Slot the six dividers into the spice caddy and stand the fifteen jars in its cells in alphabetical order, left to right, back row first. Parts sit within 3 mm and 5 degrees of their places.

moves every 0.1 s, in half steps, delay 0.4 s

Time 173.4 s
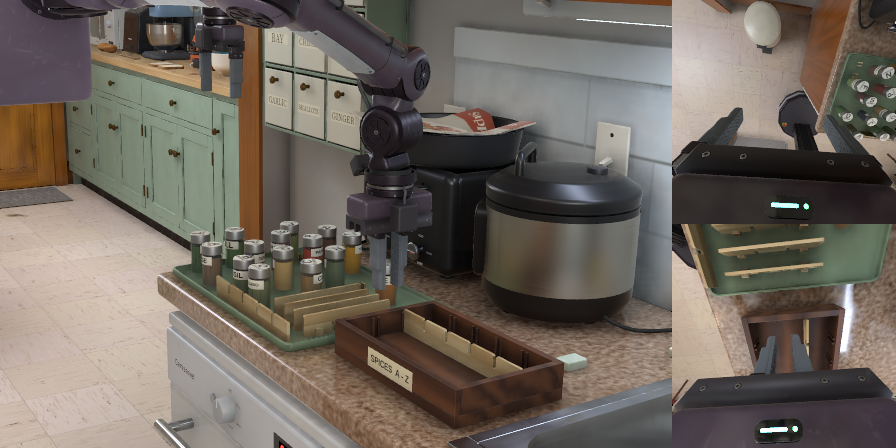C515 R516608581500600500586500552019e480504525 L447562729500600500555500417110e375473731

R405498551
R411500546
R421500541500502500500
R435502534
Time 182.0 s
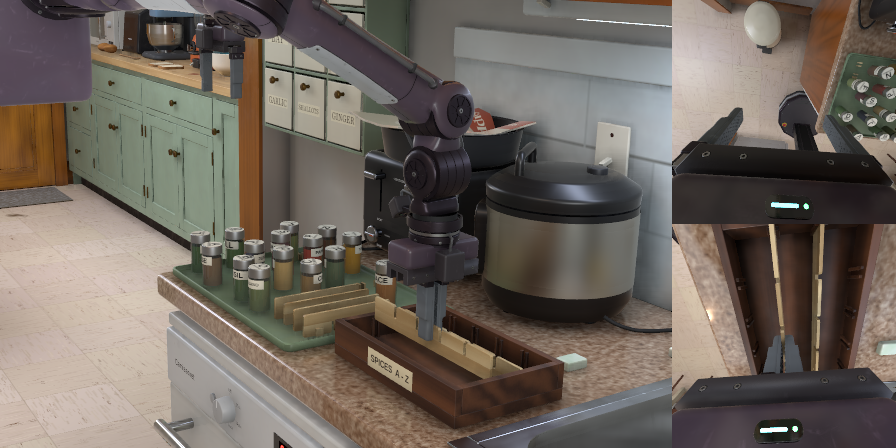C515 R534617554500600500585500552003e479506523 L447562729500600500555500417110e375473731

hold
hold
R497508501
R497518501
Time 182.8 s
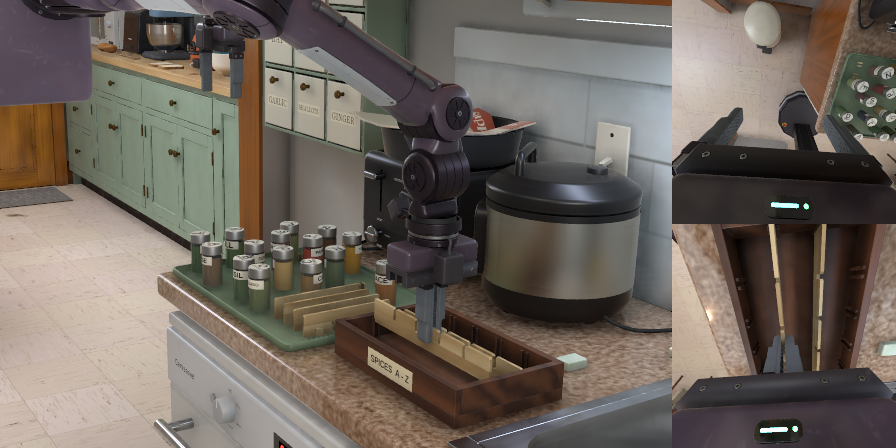C515 R533618554500600500585500552003e479507523 L447562729500600500555500417110e375473731

R496504501
hold
hold
hold
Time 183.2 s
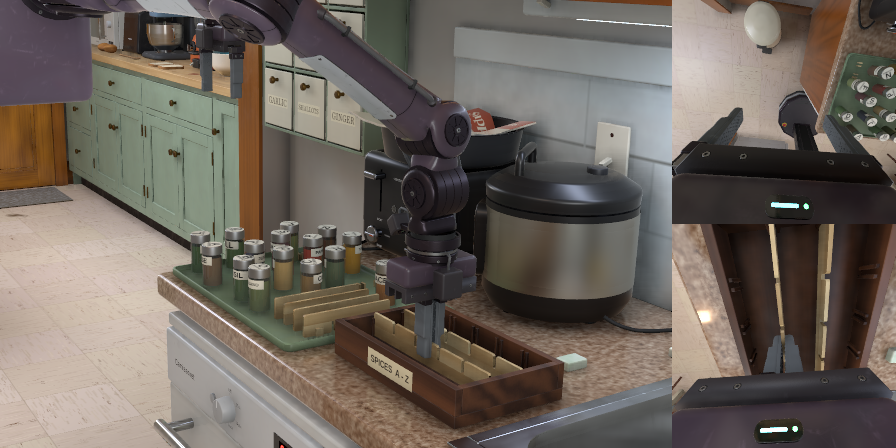C515 R533623554500600500585500552003e480508525 L447562729500600500555500417110e375473731

R496500501500500500513
hold
hold
hold
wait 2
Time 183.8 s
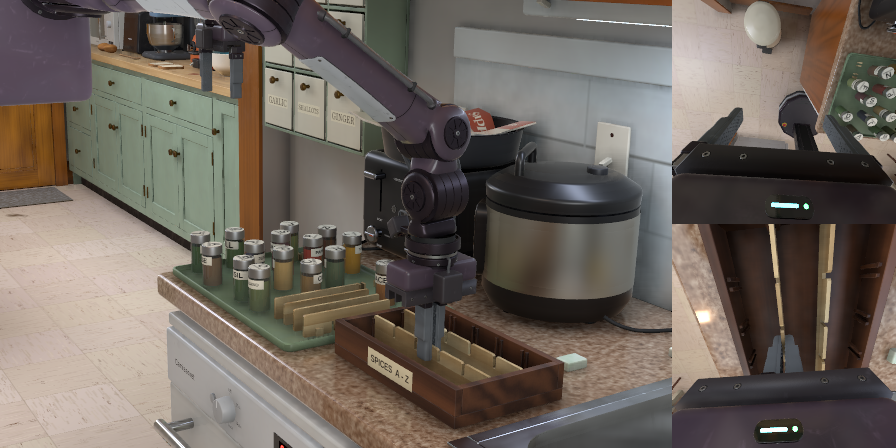C515 R533624554500600501586500552003e480508525 L447562729500600500555500417110e375473731

R497484501
R497460501
R496434501498500499503
R495412502
R489422513500506500500
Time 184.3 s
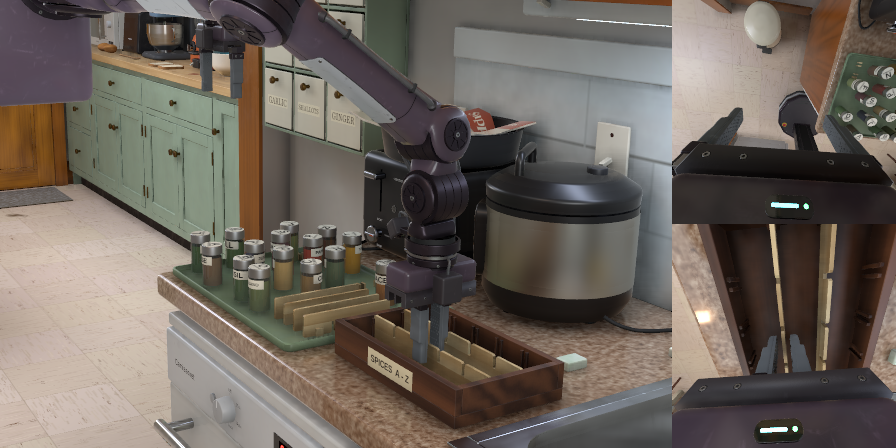C515 R533624554500600501585500552016e480508525 L447562729500600500555500417110e375473731

R478460530499518502500
R476490538499528502500
R477500539500534500500
R477500534500536500500
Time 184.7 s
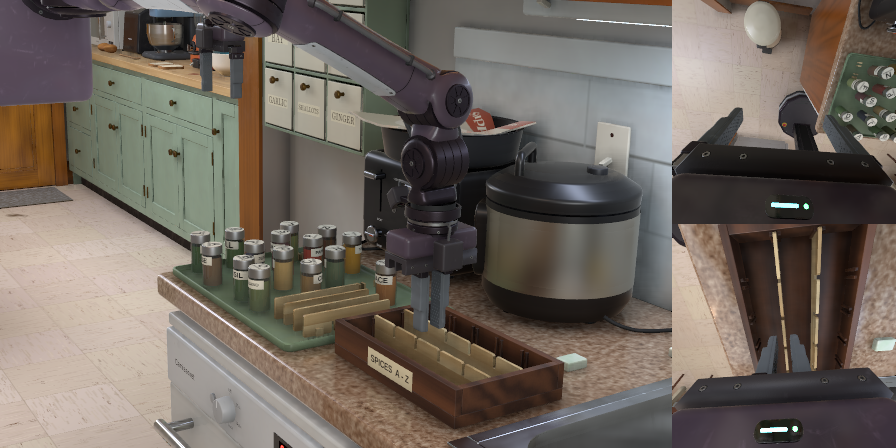C515 R533611554501600500585500552016e476506520 L447562729500600500555500417110e375473731

R476498530500536500500
R476496530500538500500
R478496532502538501500
R478498532502536501500
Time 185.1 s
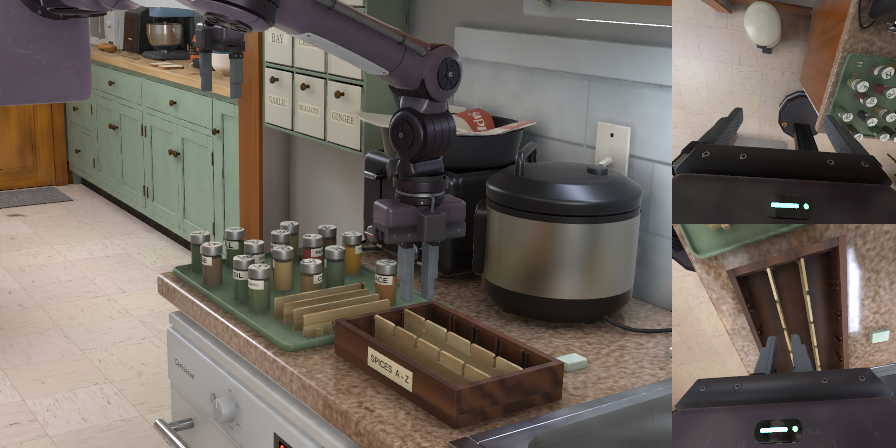C515 R529606561500600500594500534019e476505520 L447562729500600500555500417110e375473731

R478500532500536500500
R480498531500536500500
R478498530500536500500
R476498530500536500500
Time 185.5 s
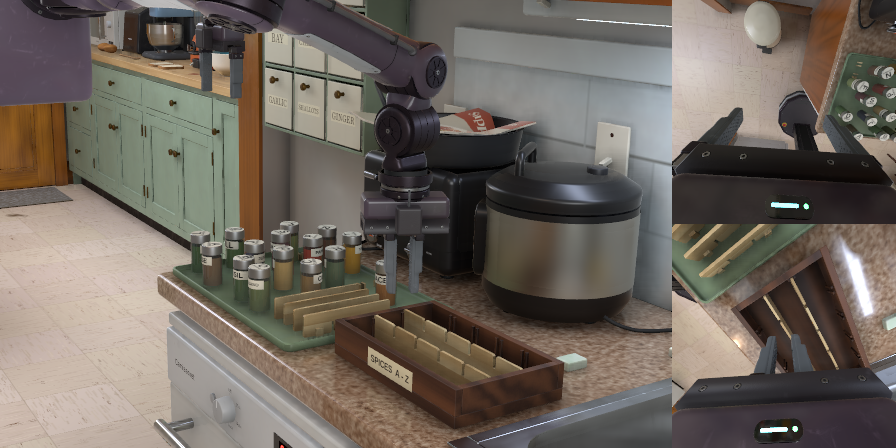C515 R525606568500600500600500506019e476505521 L447562729500600500555500417110e375473731

R478498532500536500500
R478498530500536500500
R480498527500536500500
R483498524500536500500
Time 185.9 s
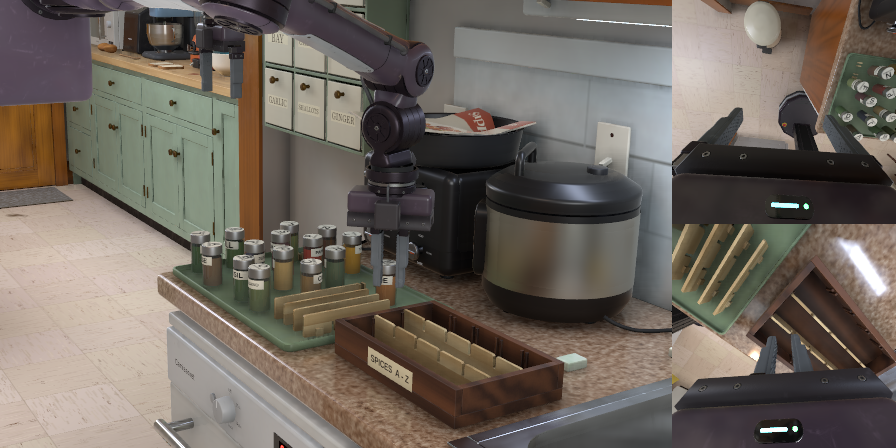C515 R520606576500600500597500474019e478506523 L447562729500600500555500417110e375473731

R486498520500536500500
R488498517500536500500e510498512
R486498514500536500500e512496515
R488498515500536500500
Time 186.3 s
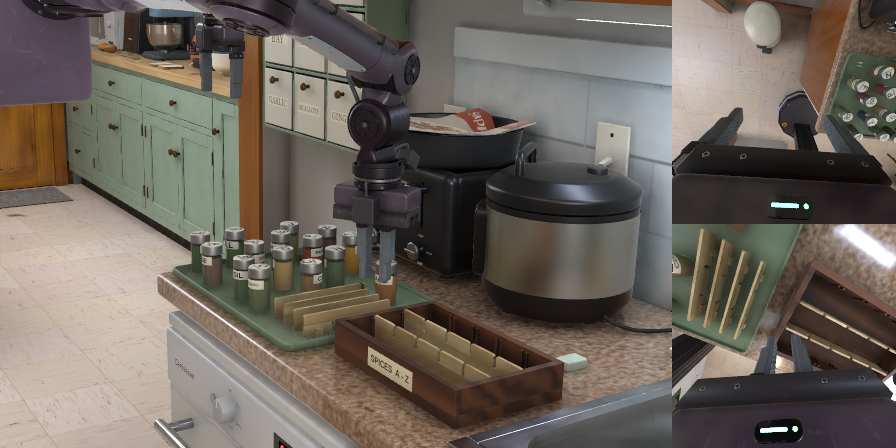C515 R516606582500600500587500451019e480506525 L447562729500600500555500417110e375473731

R488500515500536500500
R484500522500530500500
R474502535500520500500
R470508540500510500500
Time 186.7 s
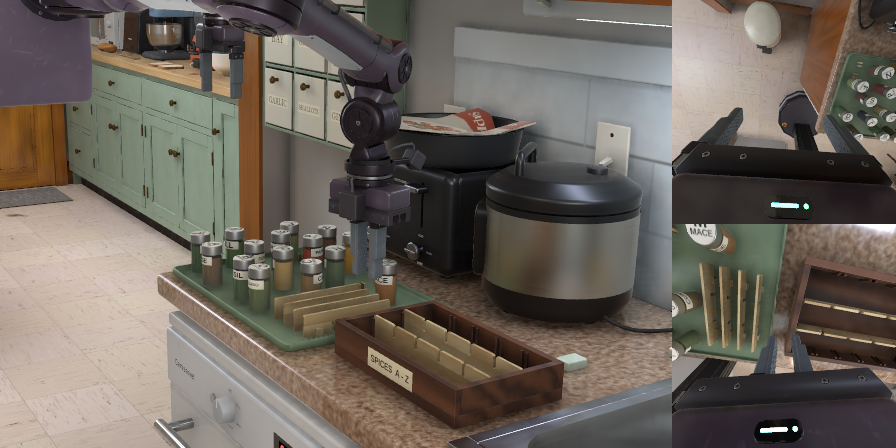C515 R514606586500600500570500429019e481506526 L447562729500600500555500417110e375474731

R476516538
R482514527
R490506511
hold
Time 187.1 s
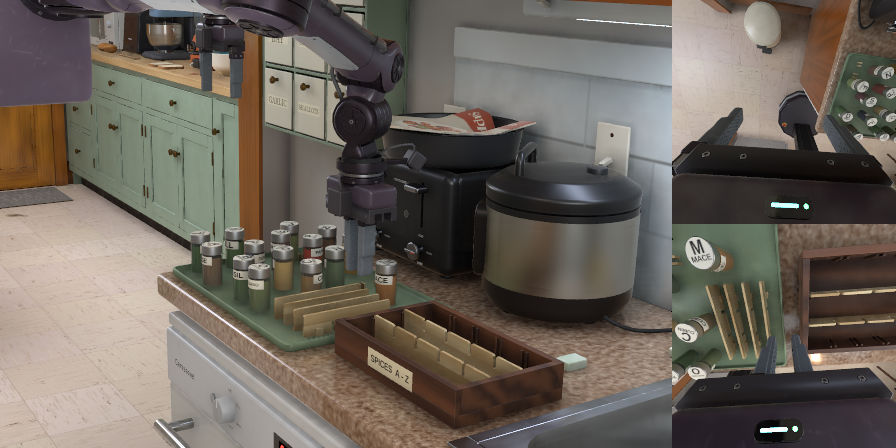C515 R510607591500600500553500415019e483507529 L447562729500600500555500417110e375474731

hold
hold
hold
hold
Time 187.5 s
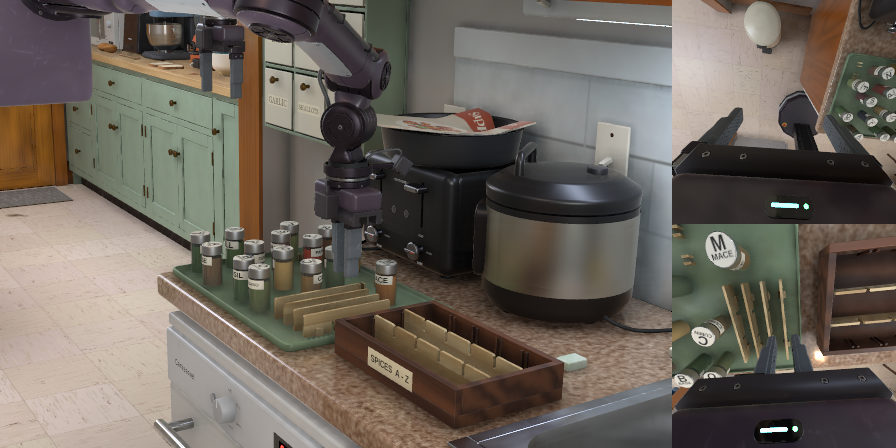C515 R507609597500600499551500414019e486509534 L447562729500600500555500417110e375474731

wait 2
R499522497
R499546497
R496562499501498498500
R498564499e512516526
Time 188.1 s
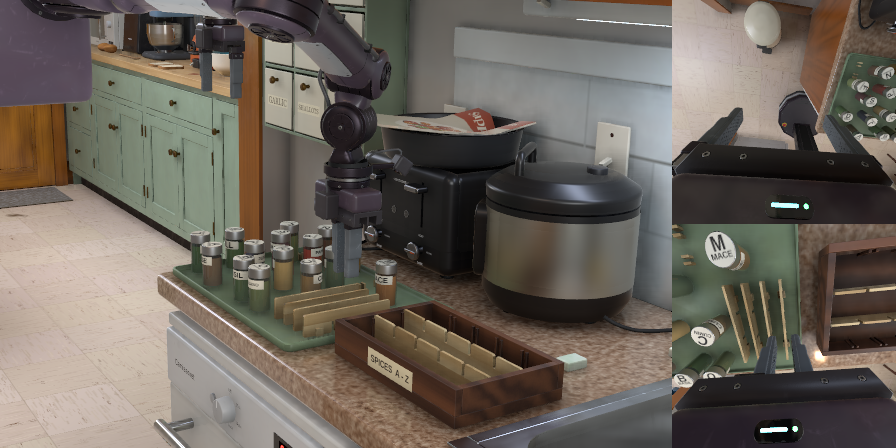C515 R507609597500600500552500414019e486509533 L447562729500600500555500417110e375474731

R496552499e510516525
R497532501e506514517
R496516499
hold
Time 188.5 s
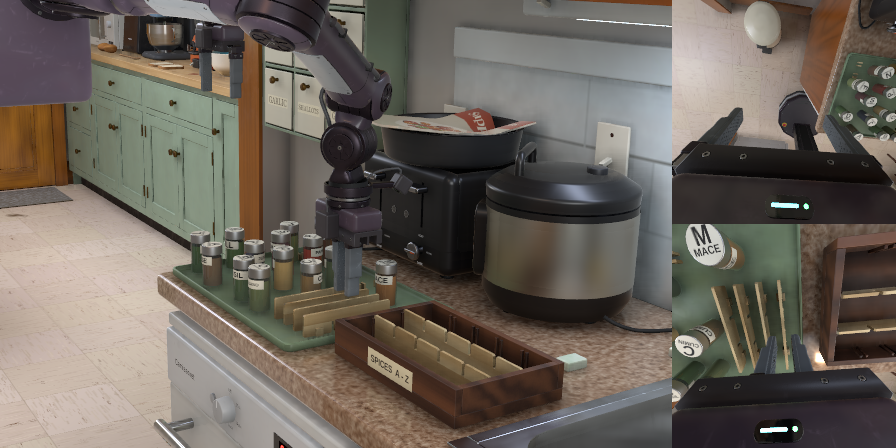C515 R507621597500600500552500415019e487512537 L447562729500600500555500417110e375474731

hold
R498498499500500500481
hold
hold
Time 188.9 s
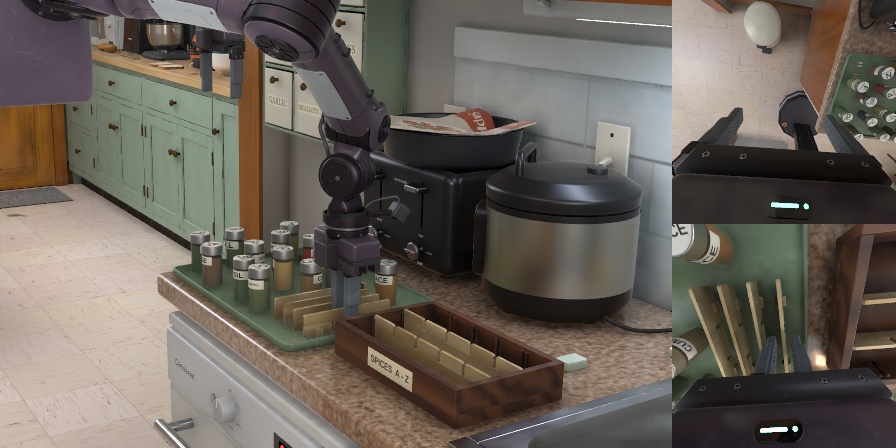C515 R507627597500600500552500415019e488514539 L447562729500600500555500417110e375474731

hold
hold
hold
hold
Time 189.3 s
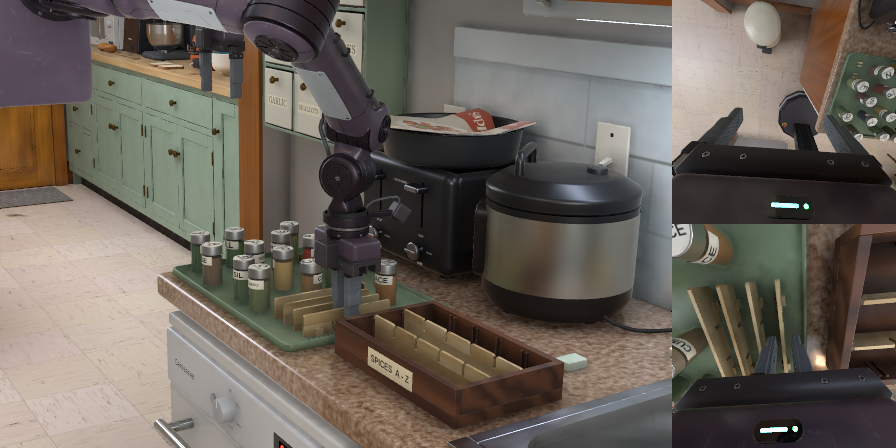C515 R507627597500600500552500415019e488514539 L447562729500600500555500417110e375474731

hold
R498476499
R499450497
R507428488
R517418472
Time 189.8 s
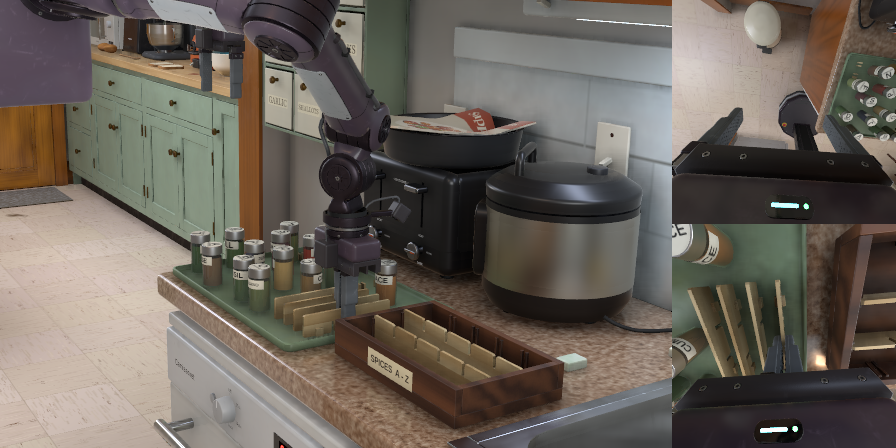C515 R507627597500600500552500415003e488514539 L447562729500600500555500417110e375474731

R534438447
R550468427
R558488417
R561496414
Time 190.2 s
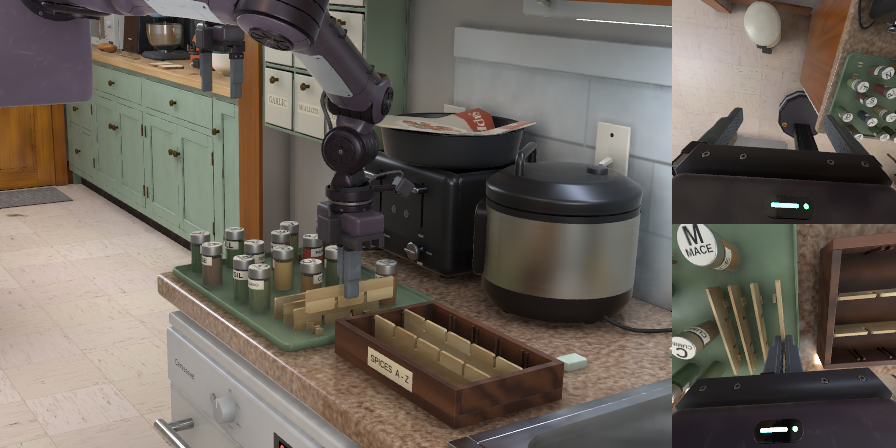C515 R509615595501600500552500415003e486511534 L447562729500600500555500417110e375474731

R561500414e493494489
R559498415e498494495
R559496415e503498499
R558498417
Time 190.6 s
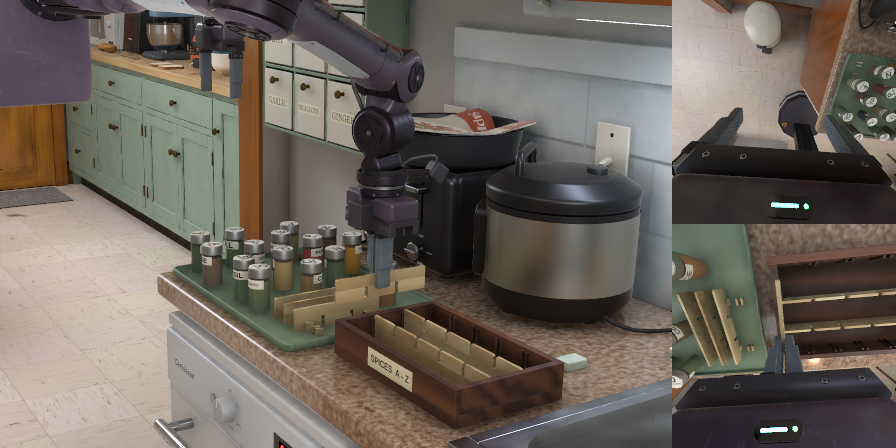C515 R520609578500600500552500415003e480508525 L447562729500600500555500417110e375474731

R557498421
R551500423
R545502435
R533506450
